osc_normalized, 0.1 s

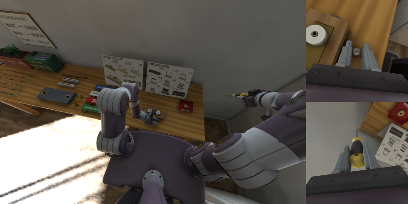R 434 -426 392, 64 -2 -77, -42 83 -37, 31. L 325 44 25, 13 -69 -71, -98 -18 -1, 26. Base. Camera 9 13 880, 51 11 -86, 20 -98 0

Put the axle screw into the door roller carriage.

[0.000, 0.000, 0.000, 0.000, 0.000, 0.000, 0.54, 0.000, 0.000, 0.000, 0.000, 0.000, 0.000, 0.51, 0.000, 0.000, 0.000]
